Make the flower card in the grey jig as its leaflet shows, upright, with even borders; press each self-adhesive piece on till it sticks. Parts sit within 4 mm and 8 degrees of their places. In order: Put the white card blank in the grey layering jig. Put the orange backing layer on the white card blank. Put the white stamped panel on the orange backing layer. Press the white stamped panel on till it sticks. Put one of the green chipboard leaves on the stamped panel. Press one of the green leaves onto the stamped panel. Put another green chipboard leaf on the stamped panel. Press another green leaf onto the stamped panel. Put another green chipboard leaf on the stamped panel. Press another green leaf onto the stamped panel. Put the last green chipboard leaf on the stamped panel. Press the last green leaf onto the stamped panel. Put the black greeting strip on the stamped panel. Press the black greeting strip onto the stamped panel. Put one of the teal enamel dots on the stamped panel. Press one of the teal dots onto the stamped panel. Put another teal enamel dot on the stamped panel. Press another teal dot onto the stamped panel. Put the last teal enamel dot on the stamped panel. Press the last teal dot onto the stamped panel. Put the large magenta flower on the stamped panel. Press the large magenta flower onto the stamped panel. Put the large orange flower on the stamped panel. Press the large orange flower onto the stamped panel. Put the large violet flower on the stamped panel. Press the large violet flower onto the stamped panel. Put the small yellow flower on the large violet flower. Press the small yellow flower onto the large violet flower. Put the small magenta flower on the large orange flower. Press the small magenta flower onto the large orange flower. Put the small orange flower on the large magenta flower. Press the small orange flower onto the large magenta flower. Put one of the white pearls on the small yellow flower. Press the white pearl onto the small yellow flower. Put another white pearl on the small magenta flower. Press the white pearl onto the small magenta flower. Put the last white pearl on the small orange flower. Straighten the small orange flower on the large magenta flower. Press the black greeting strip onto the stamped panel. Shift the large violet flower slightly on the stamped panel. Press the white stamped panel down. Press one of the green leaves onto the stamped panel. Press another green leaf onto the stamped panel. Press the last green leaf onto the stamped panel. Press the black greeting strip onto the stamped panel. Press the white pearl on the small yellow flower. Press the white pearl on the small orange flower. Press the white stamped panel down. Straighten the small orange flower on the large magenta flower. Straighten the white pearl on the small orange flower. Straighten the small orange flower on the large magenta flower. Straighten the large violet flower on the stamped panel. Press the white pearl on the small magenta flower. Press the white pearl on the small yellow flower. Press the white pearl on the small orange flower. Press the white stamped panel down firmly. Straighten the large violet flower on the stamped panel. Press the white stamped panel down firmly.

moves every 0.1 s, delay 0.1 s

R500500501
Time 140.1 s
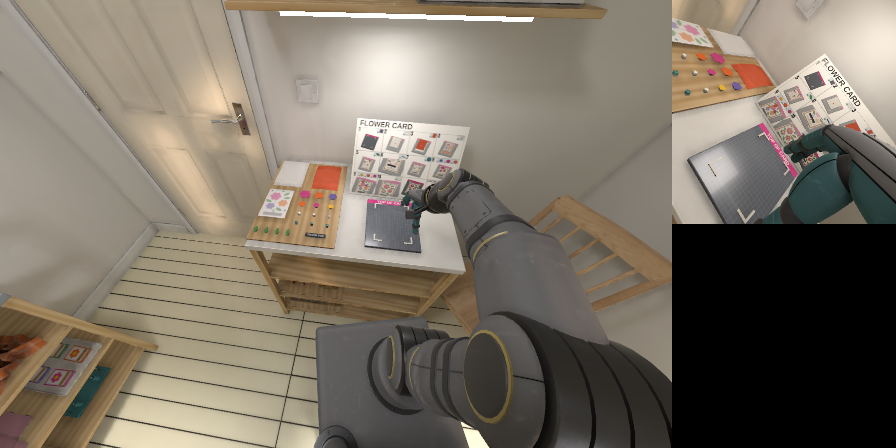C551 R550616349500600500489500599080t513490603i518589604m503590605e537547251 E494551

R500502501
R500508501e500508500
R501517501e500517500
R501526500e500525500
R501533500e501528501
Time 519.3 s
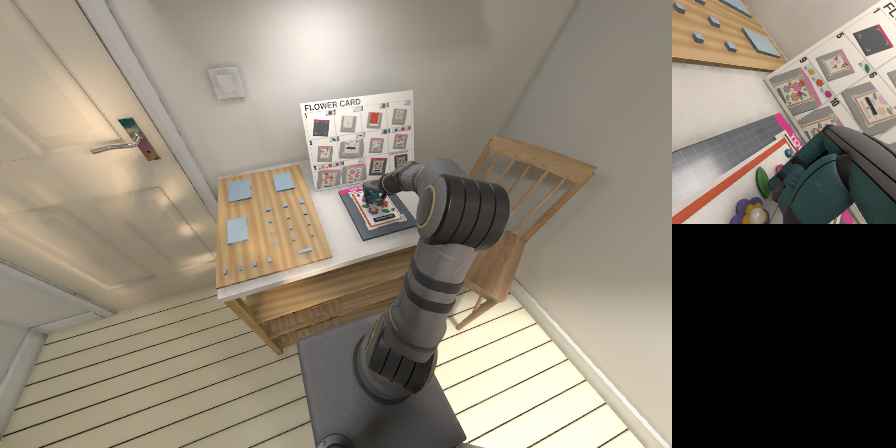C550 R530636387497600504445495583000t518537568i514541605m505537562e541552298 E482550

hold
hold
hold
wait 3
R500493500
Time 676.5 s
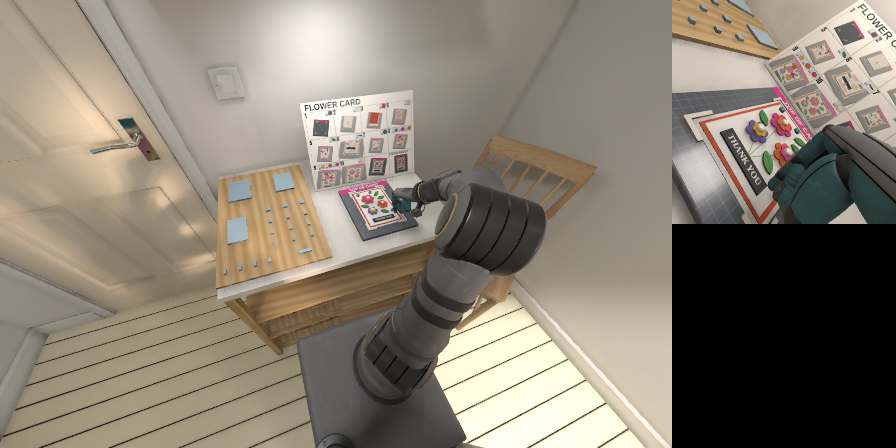C550 R550632374497600504445495583000t518537568i514541605m505536562e543549288 E482550

R453508484
R466515488
R480517493
R490514497
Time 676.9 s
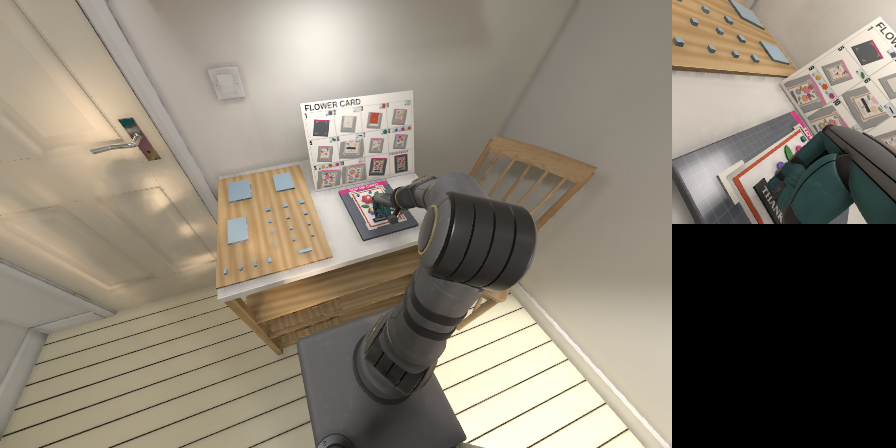C550 R533633372497600504445495583000t518537568i514541605m505536562e535545286 E482550

R496511499
R499508500
R500506500
hold
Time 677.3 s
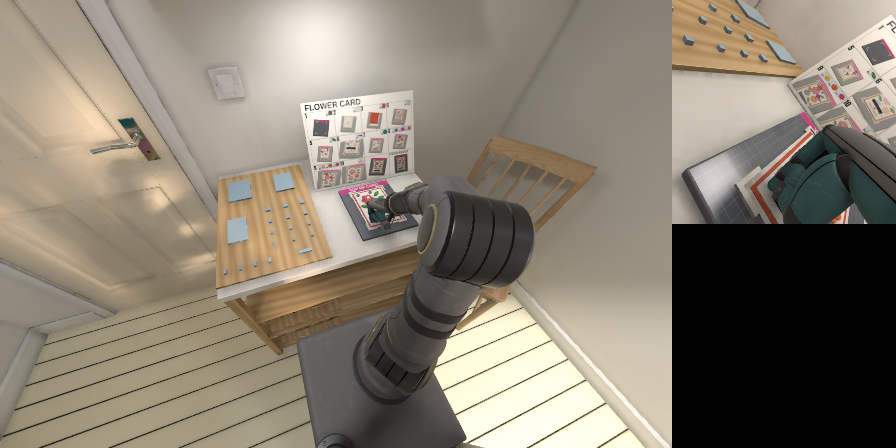C550 R532637368497600504445495583000t518537568i514540605m505536562e537546284 E482550

hold
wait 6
R500503500
R500501500
R500498500
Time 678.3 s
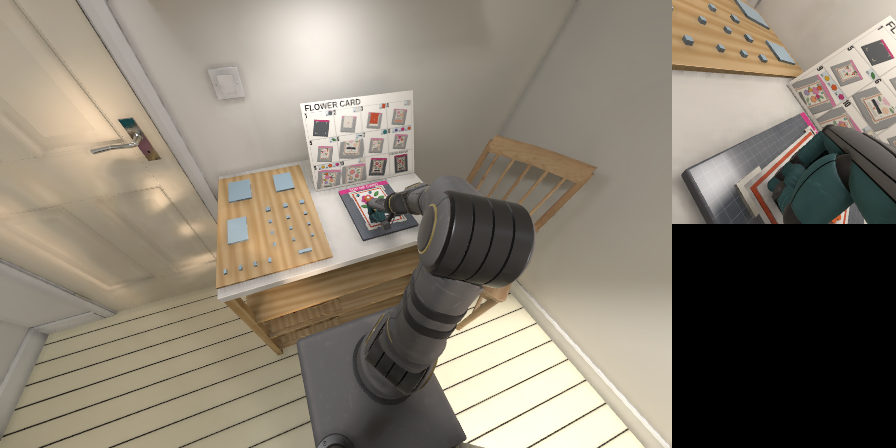C550 R530636371497600505445494583000t518537568i514540604m505536562e535546287 E482550

R500496500
Ri500501500
hold
Ri500499500
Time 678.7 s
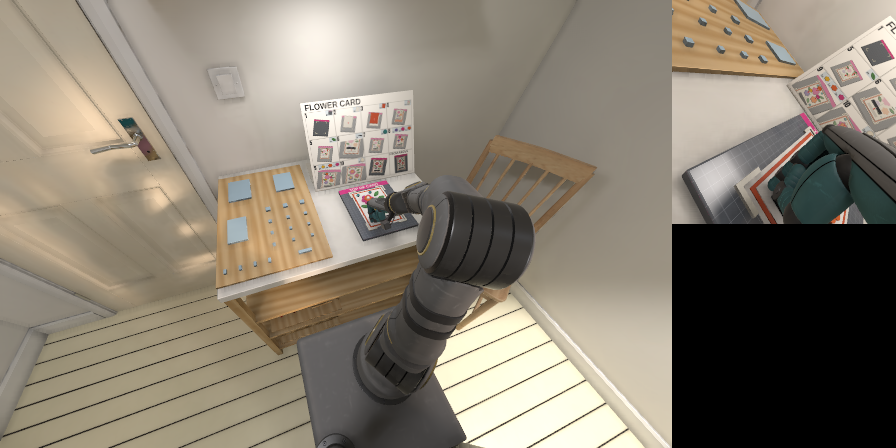C550 R532636368497600504445495583000t518537568i514540605m505536562e536546283 E482550

hold
Ri500499500
hold
R500498501
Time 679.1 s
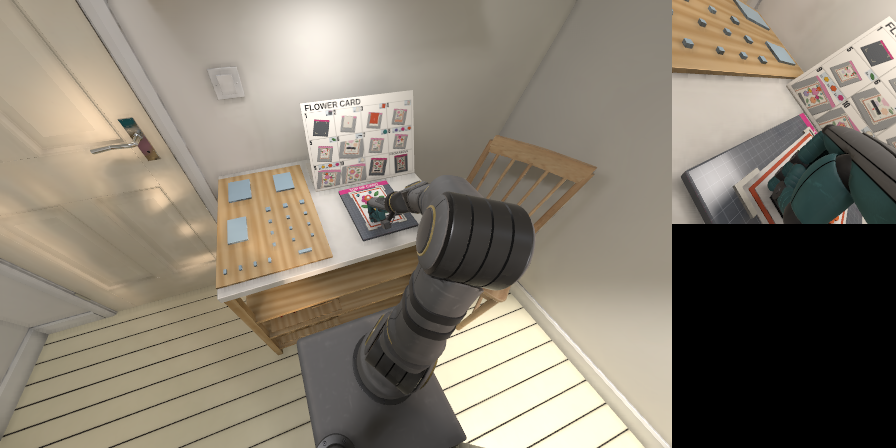C550 R532636368497600504445495583000t518537568i514540605m505536562e536546283 E482550

R500491501
R499485503
R495486517
R490491534
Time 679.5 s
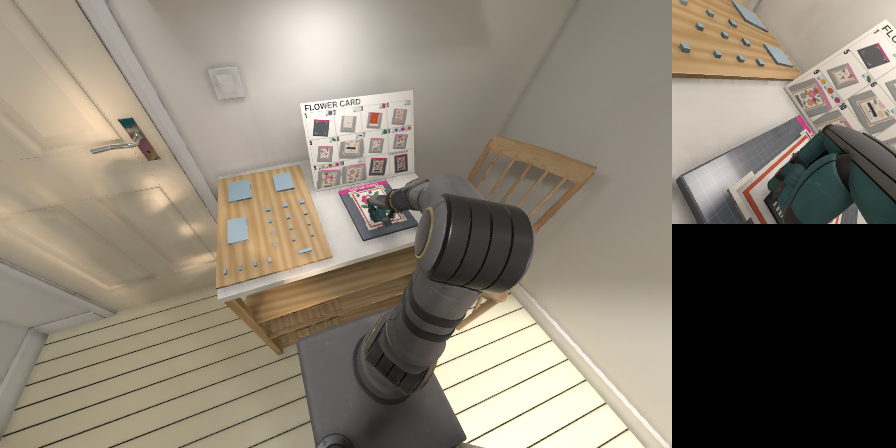C550 R532633369497600504445495583000t518537568i514540605m505536562e536546282 E482550

R486496547
R484499553
R483500555
R483501554
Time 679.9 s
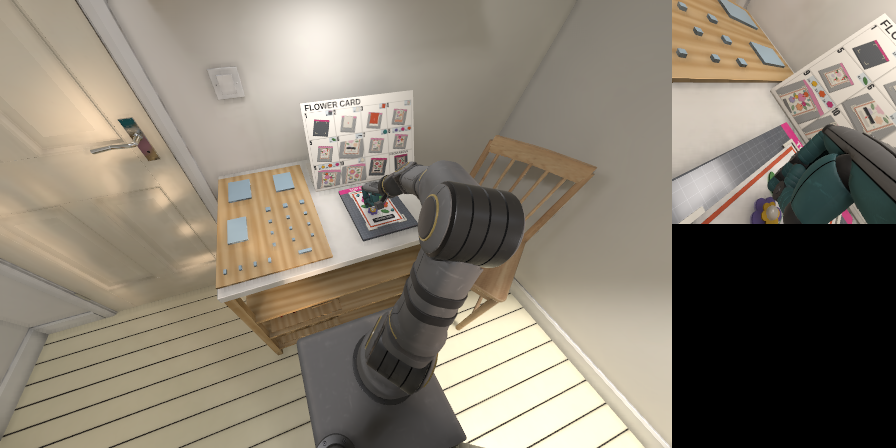C550 R528632382497600504444495583000t518537568i514540605m505536562e539549290 E482550

R486508544
R490515531
R495517518
R498514509
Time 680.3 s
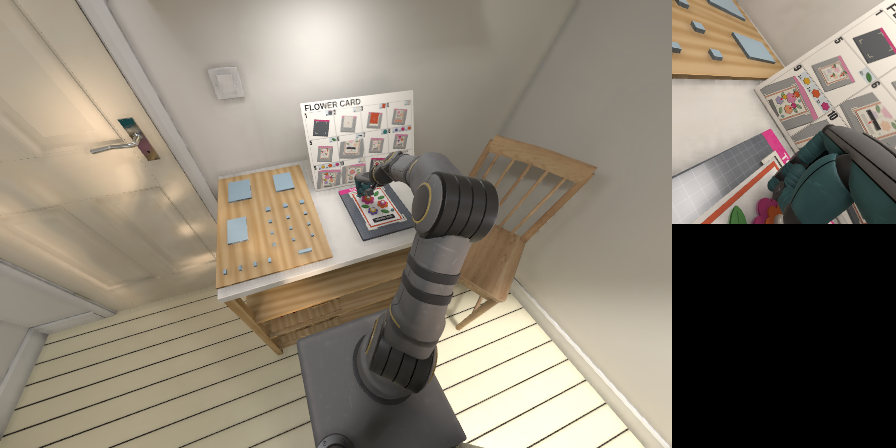C550 R524633394497600503444495583000t518537568i514540605m505536562e542554302 E482550

R499510504
R499508501
R500506500
hold
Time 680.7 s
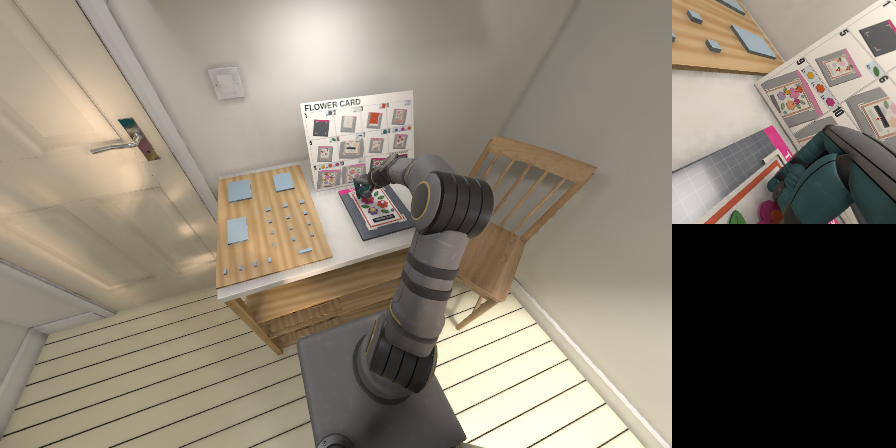C550 R523637397497600504445495583000t518537568i515539604m505536562e542556305 E482550

Ri500501500
Ri500502501
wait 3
Ri499503501
hold
hold
R500503500i499503501
R500500500
R500498500i499504501
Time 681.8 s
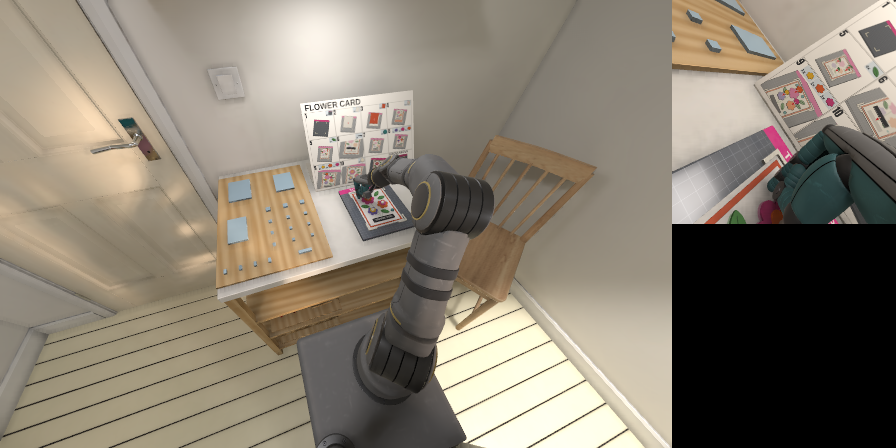C550 R521636400497600505445494583000t518537568i515539604m505536562e541555308 E482550

R500496500
R500495500
Ri500501500
hold
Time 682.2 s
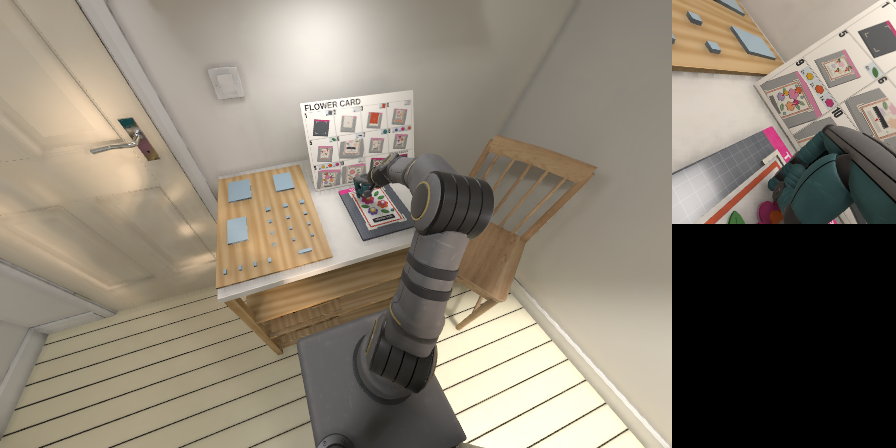C550 R523636397497600504445495583000t518537568i514541605m505536562e542556305 E482550

Ri500501500
hold
Ri500501501
R500499500
R500492500
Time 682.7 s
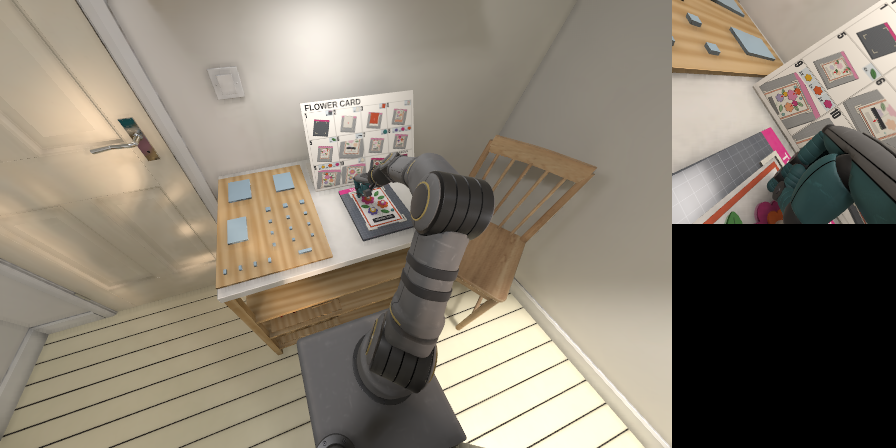C550 R523636397497600504445495583000t518537568i515539604m505536562e542556304 E482550

R503486502
R517486510
R533491519
R547496527
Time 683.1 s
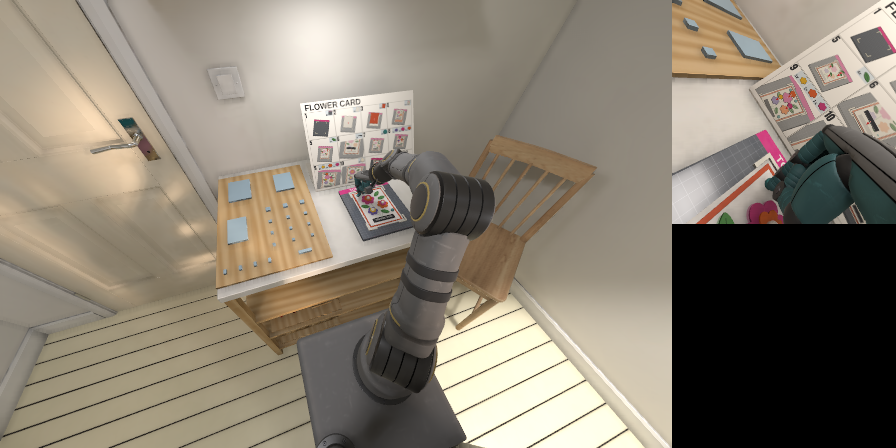C550 R522632399497600504444495583000t518537568i515540605m505536562e540555306 E482550

R551500529
R543508524
R532516518
R519517510
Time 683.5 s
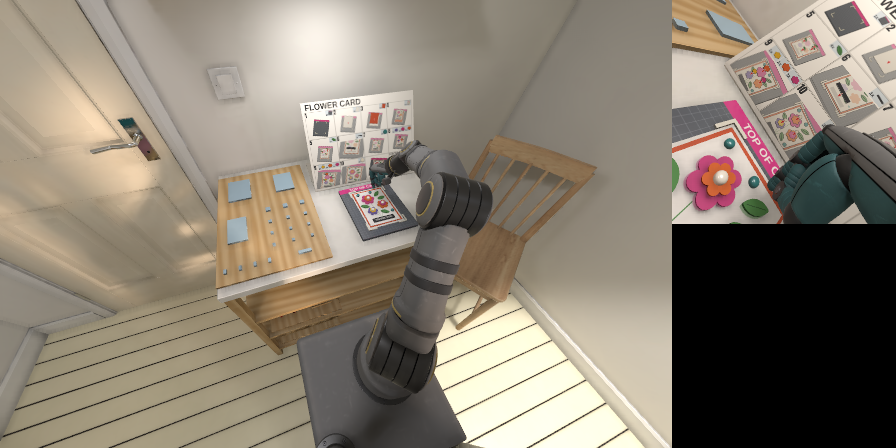C550 R539632406497600504445495583000t518537568i515540605m505536562e547561310 E482550

R510514505
R504510502
R501508501
R500506500
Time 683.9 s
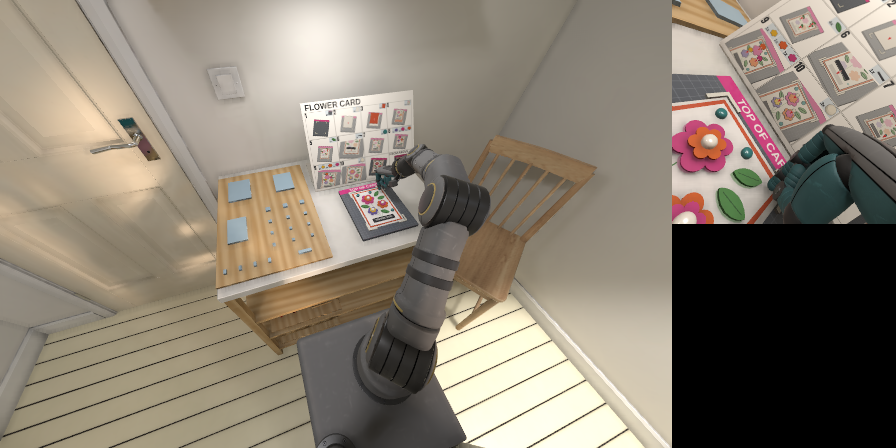C550 R543637408497600504445495583000t518537568i515540604m505536562e550565313 E482550

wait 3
Ri499501500
hold
hold
Ri499503501
hold
Ri499504501
Ri499503501
Ri499504501
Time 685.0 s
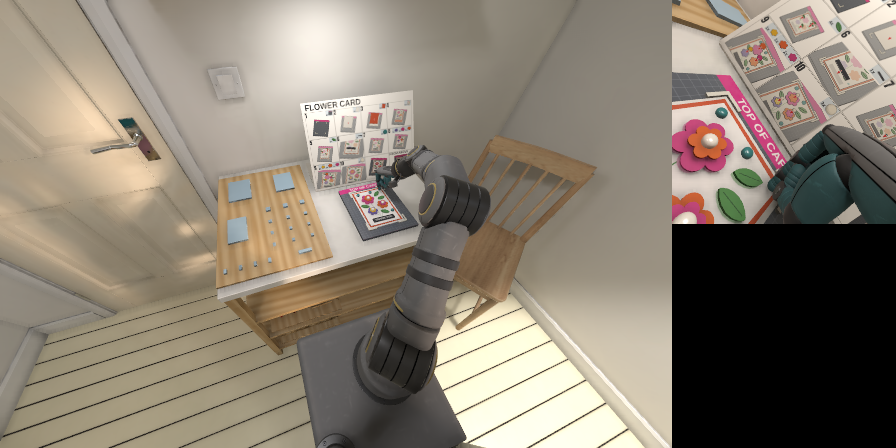C550 R541636411497600505445494583000t518537568i515540604m505536562e548565316 E482550

Ri500501500
Ri499504501
Ri499500500
R501503500
R500500500i500499500
R500498500i500498499
R500496500i500501500
R500496500i500497499
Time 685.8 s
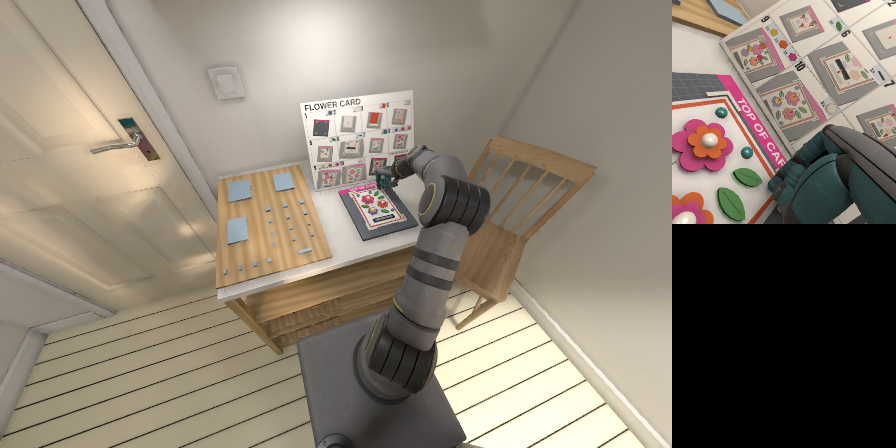C550 R543637408497600504445495583000t518537568i515539603m505536562e550565313 E482550

R500496500i500500501
Ri500501501
Ri500501501
Ri500501500
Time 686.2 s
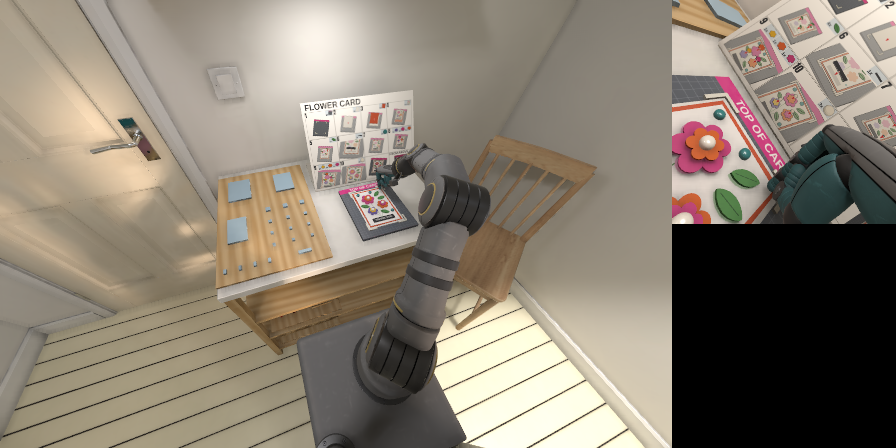C550 R543636408497600504445495583000t518537568i515539604m505536562e550565313 E482550

hold
R500499500
R500492500i499500500
R499485498i500498500
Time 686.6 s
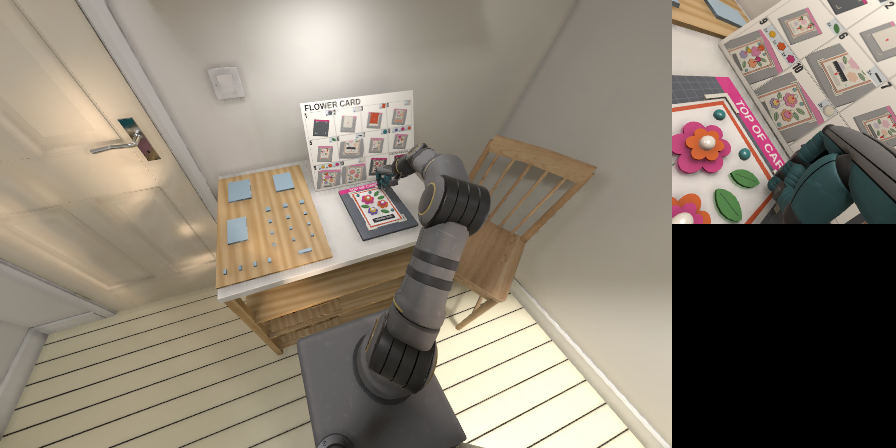C550 R543636408497600504445495583000t518537568i515540604m505536562e550565313 E482550

R494485483
R489490467i500501500
R486496453i500501500
R485500449
